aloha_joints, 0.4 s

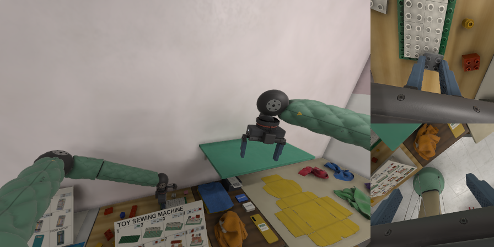R joints 94 52 -74 124 -77 105 -106, 611 -199 580, 0 0 -100, 0 -100 0, 110. L joints 80 47 -116 101 75 -59 -14, 710 263 63, -1 0 -100, -96 -28 1, 24. Torso joints 854. Base. Camera 158 16 873, 92 16 -36, 17 -99 0
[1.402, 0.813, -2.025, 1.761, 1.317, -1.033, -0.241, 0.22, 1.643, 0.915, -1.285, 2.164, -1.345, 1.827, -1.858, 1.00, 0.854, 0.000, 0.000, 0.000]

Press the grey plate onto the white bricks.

[1.388, 0.762, -2.005, 1.689, 1.340, -1.035, -0.174, 0.10, 1.644, 0.916, -1.284, 2.166, -1.344, 1.827, -1.857, 1.00, 0.854, 0.000, 0.000, 0.000]
